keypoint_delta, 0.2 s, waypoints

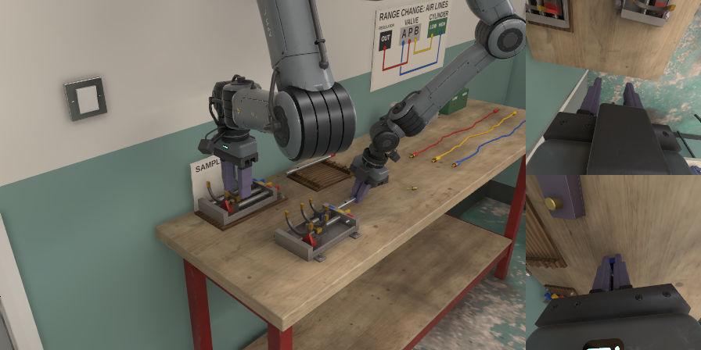R 258 668 1200, -26 96 14, 66 28 -70, 9. L -69 487 928, 0 100 0, 68 0 -73, 42. Base. Camera 692, -1 44 90, 100 3 0

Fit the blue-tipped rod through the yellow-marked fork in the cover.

R421495472566518461556502473 L501499499497501500497500499 B500500500
